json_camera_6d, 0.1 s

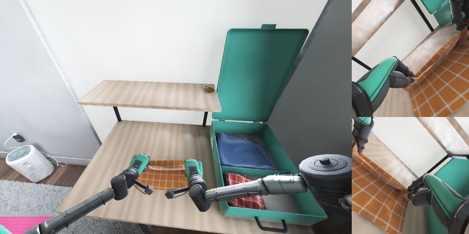R 62 262 663, 4 44 90, -8 -89 45, 0, tips 13 49 121, 22 54 125, 4 56 124, -12 50 122, -28 52 110. L -143 248 690, 7 44 89, -27 87 -41, 0, tips 13 -43 125, 20 -52 126, 2 -47 125, -12 -47 122, -28 -49 109. Base. Head 6 37. Camera 675, 0 -78 -63
{"right": {"position": [0.062, 0.262, 0.663], "rotation": [-0.996, 0.092, -0.006, -0.085, -0.891, 0.446], "gripper": 0.000, "thumb": [0.013, 0.049, 0.121], "index": [0.022, 0.054, 0.125], "middle": [0.004, 0.056, 0.124], "ring": [-0.012, 0.050, 0.122], "little": [-0.028, 0.052, 0.110]}, "left": {"position": [-0.143, 0.248, 0.690], "rotation": [0.960, 0.212, -0.185, -0.271, 0.872, -0.408], "gripper": 0.000, "thumb": [0.013, -0.043, 0.125], "index": [0.020, -0.052, 0.126], "middle": [0.002, -0.047, 0.125], "ring": [-0.012, -0.047, 0.122], "little": [-0.028, -0.049, 0.109]}, "base": [0.000, 0.000, 0.000], "head": [0.107, 0.653]}

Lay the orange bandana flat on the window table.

{"right": {"position": [0.061, 0.282, 0.649], "rotation": [-0.996, 0.092, -0.004, -0.085, -0.902, 0.422], "gripper": 0.000, "thumb": [0.018, 0.067, 0.111], "index": [0.020, 0.039, 0.119], "middle": [0.005, 0.050, 0.122], "ring": [-0.012, 0.050, 0.122], "little": [-0.028, 0.052, 0.110]}, "left": {"position": [-0.144, 0.266, 0.676], "rotation": [0.960, 0.217, -0.179, -0.271, 0.882, -0.385], "gripper": 0.000, "thumb": [0.019, -0.074, 0.110], "index": [0.019, -0.032, 0.118], "middle": [0.005, -0.039, 0.121], "ring": [-0.012, -0.047, 0.122], "little": [-0.028, -0.049, 0.109]}, "base": [0.000, 0.000, 0.000], "head": [0.108, 0.655]}
